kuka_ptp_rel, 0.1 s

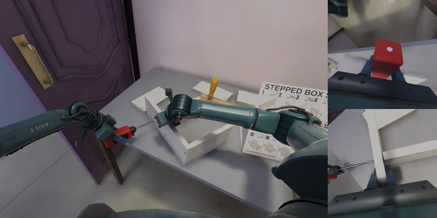R joints 49 47 -65 105 -142 67 49, 533 -204 89, 53 7 -85, 14 -99 0, 18. L joints 75 18 -97 67 -73 52 139, 533 -15 75, -2 -52 -85, 98 15 -11, 42. Torso joints 405. Base. Head -22 42. Camera 107 -31 580, 69 -28 -67, -37 -93 0

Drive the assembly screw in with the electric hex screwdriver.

R: GRIP(0.5)
L: PTP_REL {A1 0.06, A2 -0.16, A3 -0.02, A4 -0.05, A5 -0.03, A6 0.01, A7 0.15}
L: GRIP(32.2)
